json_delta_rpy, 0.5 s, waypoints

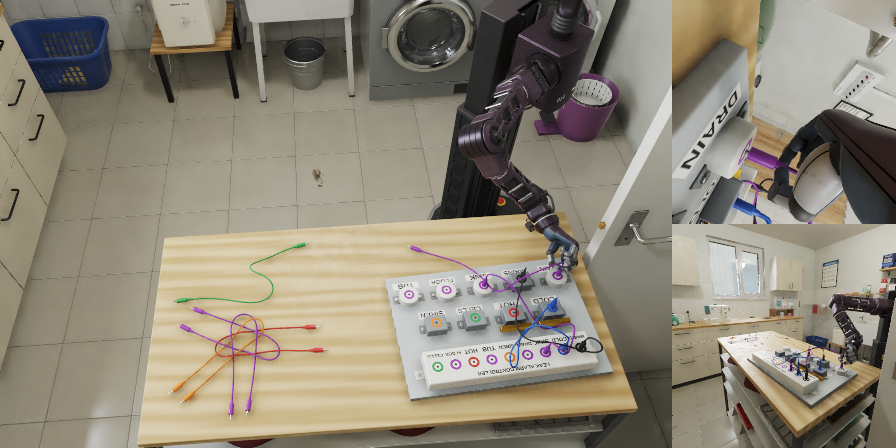R 453 -449 77, 51 -79 -34, 85 52 6, 0, tips 14 31 89, 16 43 91, 6 37 56, -8 34 51, -18 33 45. Base. Camera 717 -1447 1427, -46 40 -79, 68 73 -3

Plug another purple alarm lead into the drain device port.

{"arm": {"position": {"x": -1.4, "y": -1.5, "z": -12.0}, "rotation": {"roll": 0.0, "pitch": 0.8, "yaw": -0.1}, "thumb": {"thumb_x": 2.6, "thumb_y": 15.7, "thumb_z": -9.2}, "index": {"index_x": 3.9, "index_y": -16.9, "index_z": -12.8}, "middle": {"middle_x": 0.0, "middle_y": 0.5, "middle_z": -2.6}, "ring": {"ring_x": 0.0, "ring_y": 1.0, "ring_z": -2.3}, "little": {"little_x": 0.0, "little_y": 1.0, "little_z": -1.7}}, "base": {"forward": 0.2, "left": 0.0, "turn_left": 0.0}}
